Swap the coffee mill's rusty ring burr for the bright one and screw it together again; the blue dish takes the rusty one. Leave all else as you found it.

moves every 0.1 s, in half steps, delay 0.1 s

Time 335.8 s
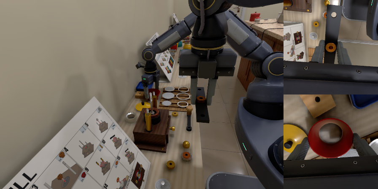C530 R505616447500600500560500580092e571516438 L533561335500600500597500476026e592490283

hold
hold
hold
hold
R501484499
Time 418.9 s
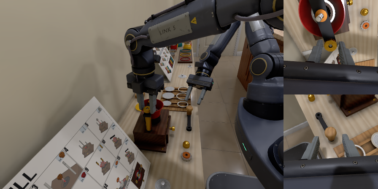C530 R550608406453564440421500562050e624512467 L498582361500600500587500451035e555501311

L501498499500388500500
L503498500500388500500
L501500499500386500500
L503500497500386500500
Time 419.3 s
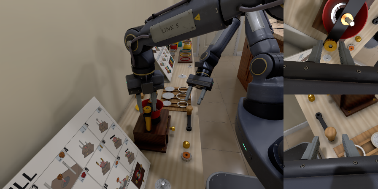C530 R550608406453564440421500562050e623512467 L498582361500600500598500519035e558499316

L503498497500386500500
L501498499500388500500
L501498499499386501500
L501500499499386501500
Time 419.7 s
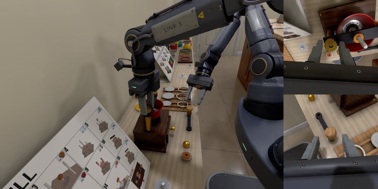C530 R550608406453564440421500562050e623512467 L498582361500600500553500585035e560498320

L501500499500386500500
L501500499500386500500e516500533
L501498499500386500500
L501498499501388501500
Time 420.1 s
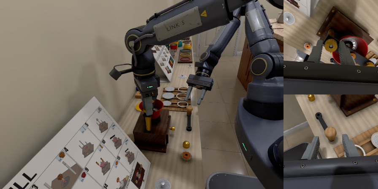C530 R550608406453564440421500562050e623512467 L498582361500600500474500597035e563498326

L500498497501388501500
L503498497500386500500
L503498497500388500500
L501500499500388500500
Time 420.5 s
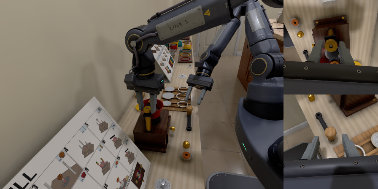C530 R550608406453564440421500562050e624512467 L498582361500600500408500538035e567498332

L501500499500386500500
L501500499500392500500
L501498499500432500500
L503498497500476500500
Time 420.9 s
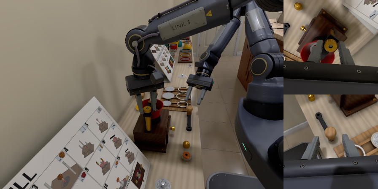C530 R550608406453564440421500562050e624512467 L498582361500600500407500463035e570499339

hold
L501498499500500500482
hold
L501500499
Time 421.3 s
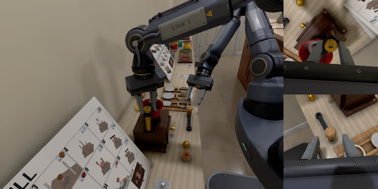C530 R550608406453564440421500562050e624512467 L498582361500600500409500459035e570499340

hold
hold
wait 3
L503500497500546500500
L503500497500590500500e491494476
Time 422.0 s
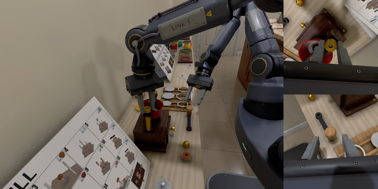C530 R550608406453564440421500562050e624512467 L498582361500600500409500459026e570499340

L503500497500610500500
L503500497500616500500
L503500497500616500500
L503500497501616499500
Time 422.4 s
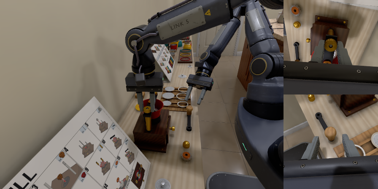C530 R550608406453564440421500562050e624512467 L498582361500600499404500528026e568498334

L503500497501614499500
L503500497500612500500
L503500497500614500500
L503500497500612500500
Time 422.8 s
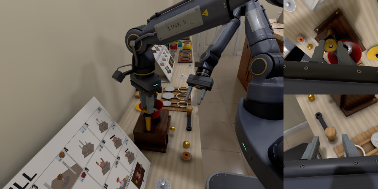C530 R550608406453564440421500562050e624512467 L498582361500600500447500585026e564498327

L503500497501612499500
L503500497501616499500
L503500497500614500500
L503500497500614500500
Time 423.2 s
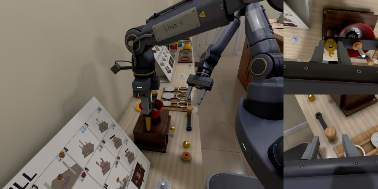C530 R550608406453564440421500562050e624512467 L498582361500600500535500594026e561498321

L503500497500614500500e488506484
L503500497500614500500
L503500497500614500500
L503500497500612500500
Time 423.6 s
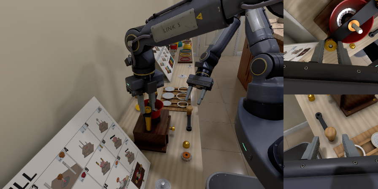C530 R550608406453564440421500562050e624512467 L498582361500600500592500538026e559499317

L503500497500612500500
L503500497500614500500
L503500497500612500500
L503500497500614500500
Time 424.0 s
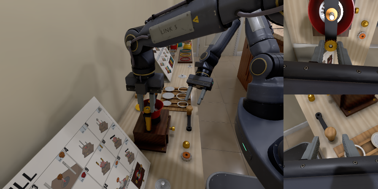C530 R549608406453564440421500562050e624512467 L498582361500600500592500460026e556501312

L503500497500614500500
L503500497500616500500
L503500497500612500500
L503500497500606500510
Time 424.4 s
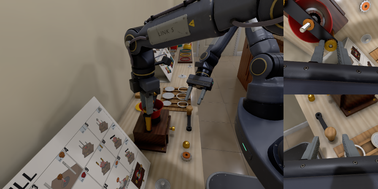C530 R549608406453564440421500562050e624512467 L498582361500600500533500406026e552503308

L503500497500570500508
hold
L503500497500504500500
L501498499500492500500
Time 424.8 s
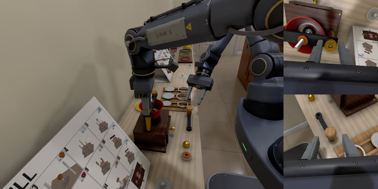C530 R550608406453564440421500562050e624512467 L498582361500600500483500402036e551504305

L501498499500454500500
L501500499500412500500
L501498499500392500500
L501498499500388500500
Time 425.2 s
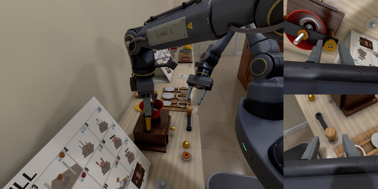C530 R550608406453564440421500562050e624512467 L498582361500600500514500401034e552503307

L500498500500386500500
L501500499500388500500e516488527
L501498499500386500500
L503498500499386501500
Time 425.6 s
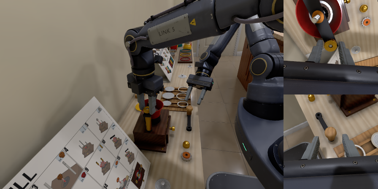C530 R549608406453564440421500562050e624512467 L498583361500600500581500441034e555501311

L501498499499388501500
L501500499500388500500
L501498499500386500500
L501498499500386500500
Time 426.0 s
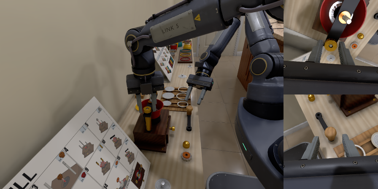C530 R550608406453564440421500562050e623512467 L498582361500600500598500519034e558499316

L503498497500386500500
L503500497500384500500
L501500499500386500500
L501500499500386500500
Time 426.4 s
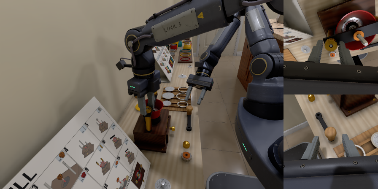C530 R550608406453564440421500562050e623512467 L498582361500600500553500585034e560498320

L501498499501386501500
L501498499501386501500
L501498499500386500500
L501500499500386500500
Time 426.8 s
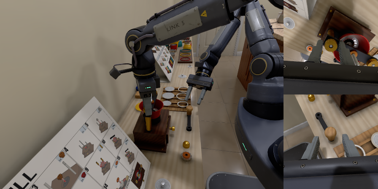C530 R550608406453564440421500562050e623512467 L498582361500600500475500597034e563498325

L503500500500384500500e517502539
L503498497500386500500
L503498497500386500500
L501498499500388500500
